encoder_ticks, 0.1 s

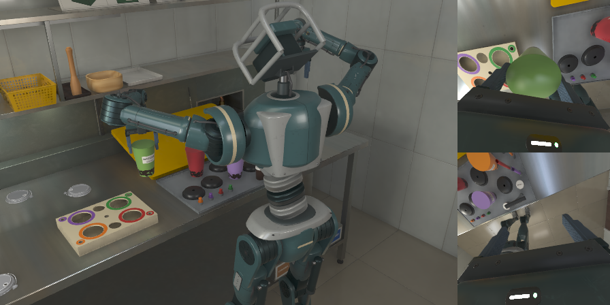R joints 130 62 -99 97 -67 113 -141, 401 -338 434, 0 0 -100, 0 -100 0, 110. L joints 117 55 -124 93 106 -78 19, 486 328 231, 0 -1 -100, -22 -98 1, 91. Torso joints 489. Base. Camera -964 744 902, 79 -44 -43, -49 -87 -2
3529,2754,917,3157,1285,3336,439,110,3384,2669,637,3107,3254,1157,2268,91,489,0,0,2048

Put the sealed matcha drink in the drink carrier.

3530,2755,917,3157,1285,3337,439,110,3370,2752,670,3092,3214,1115,2196,86,489,0,0,2048
